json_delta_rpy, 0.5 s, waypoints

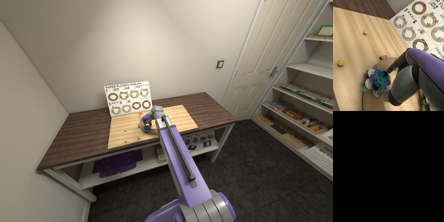R 681 39 76, -1 2 -100, 89 45 0, 20, tips 15 20 122, 15 75 123, 7 36 86, -9 31 78, -18 32 69. Base. Camera 36 138 735, 72 -30 -62, -38 -92 0

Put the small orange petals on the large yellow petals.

{"arm": {"position": {"x": 53.7, "y": 1.8, "z": 27.1}, "rotation": {"roll": -0.2, "pitch": -0.1, "yaw": -7.8}, "thumb": {"thumb_x": 0.3, "thumb_y": 0.3, "thumb_z": 0.0}, "index": {"index_x": 0.0, "index_y": 0.3, "index_z": -0.1}, "middle": {"middle_x": 0.0, "middle_y": -0.2, "middle_z": 0.7}, "ring": {"ring_x": 0.0, "ring_y": 0.0, "ring_z": -0.3}, "little": {"little_x": 1.0, "little_y": 0.4, "little_z": 1.6}}, "base": {"forward": -0.1, "left": -0.1, "turn_left": 0.0}}
